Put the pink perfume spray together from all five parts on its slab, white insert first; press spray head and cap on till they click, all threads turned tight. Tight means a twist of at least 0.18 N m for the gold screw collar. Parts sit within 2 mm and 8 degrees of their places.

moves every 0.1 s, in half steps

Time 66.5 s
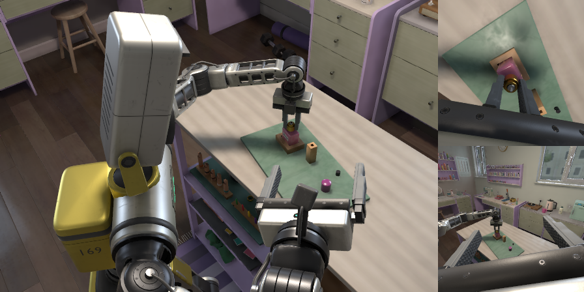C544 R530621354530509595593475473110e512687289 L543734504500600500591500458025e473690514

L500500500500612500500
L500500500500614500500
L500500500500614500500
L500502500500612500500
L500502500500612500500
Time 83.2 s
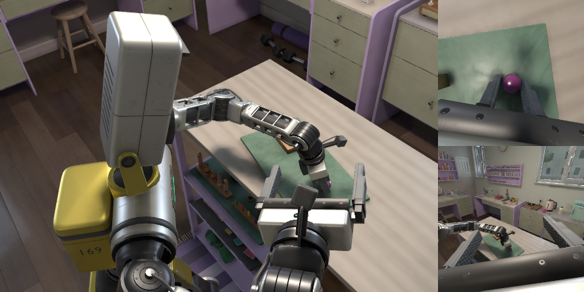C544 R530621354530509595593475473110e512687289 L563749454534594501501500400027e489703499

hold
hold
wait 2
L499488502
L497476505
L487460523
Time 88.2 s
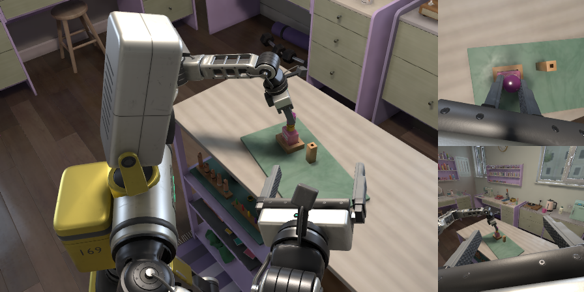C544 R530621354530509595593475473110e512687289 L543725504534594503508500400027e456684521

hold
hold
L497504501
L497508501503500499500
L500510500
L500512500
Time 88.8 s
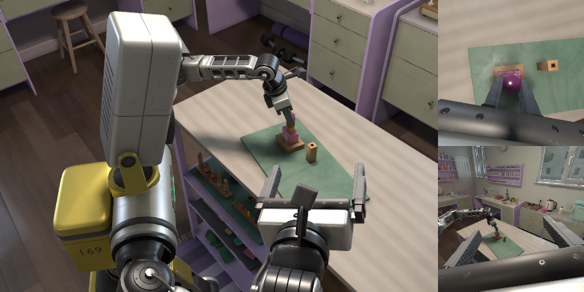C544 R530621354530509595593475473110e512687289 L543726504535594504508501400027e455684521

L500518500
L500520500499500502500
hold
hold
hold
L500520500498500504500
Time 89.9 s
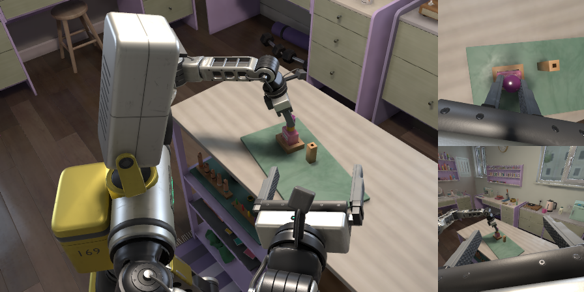C544 R529621354530509595593475473110e512687289 L543728504534594503508500400027e455685520

hold
L500550500497500507500
L500554500
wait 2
L500534500499500506500
L500514500501500503500
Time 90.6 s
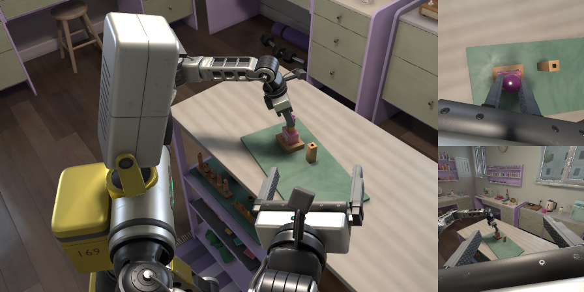C544 R529621354530509595593475473110e512687289 L543728504535594503508500400027e455685521

L500502500
L500492500
hold
L500492500
hold
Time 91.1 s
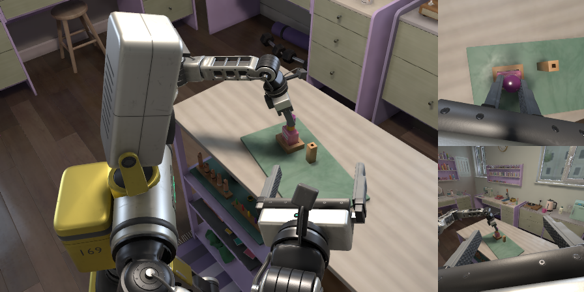C544 R530621354530509595593475473110e512687289 L543727504534594503508500400027e455685521

hold
hold
L500504500
L500508500500500500514
hold
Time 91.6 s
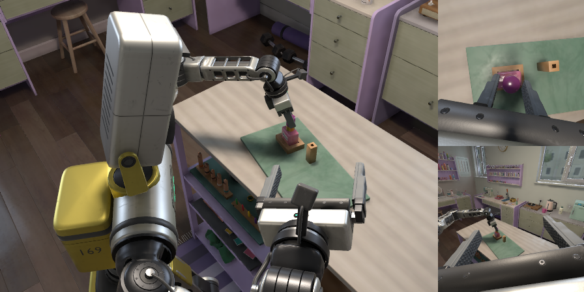C544 R530621354530509595593475473110e512687289 L543728504534594503508500400041e455685520

hold
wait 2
L498492499
L495480497500500500503
L489458495
L481444489499500497511
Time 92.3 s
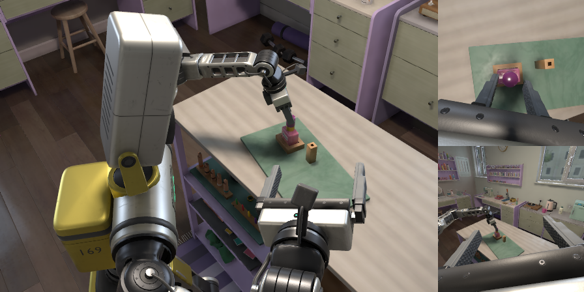C544 R530621354530509595593475473110e512687289 L542721503534594503508500400055e455683521

L462440478500500491500
L444444469502500487511
L438454466502500487500
L446468470501500489504
L462480478499502493500
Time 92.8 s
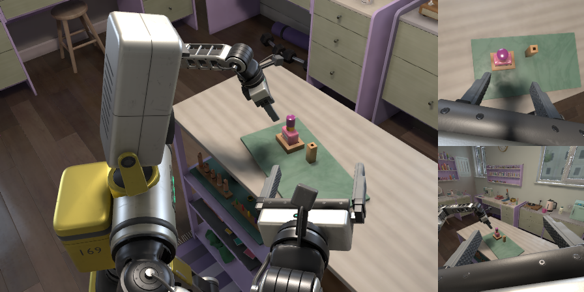C544 R530621354530509595593475473110e512687289 L528709496544590504508501400070e440674522

L477488487500502496500
L490494493
hold
hold
hold
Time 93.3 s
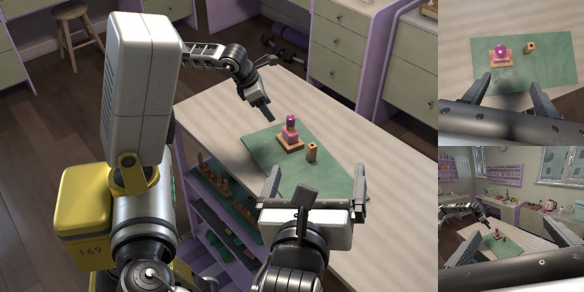C544 R530621354530509595593475473110e512687289 L526708494545589504508501400070e437671522

hold
hold
hold
hold
hold
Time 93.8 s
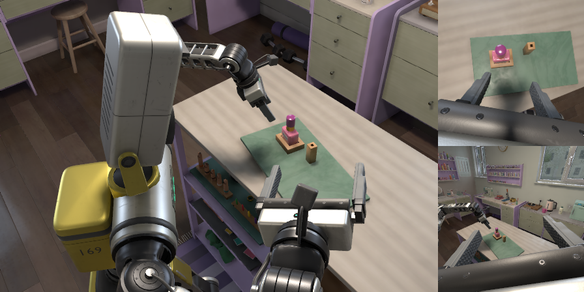C544 R530621354530509595593475473110e512687289 L526708494545589504508500400070e437671522

done
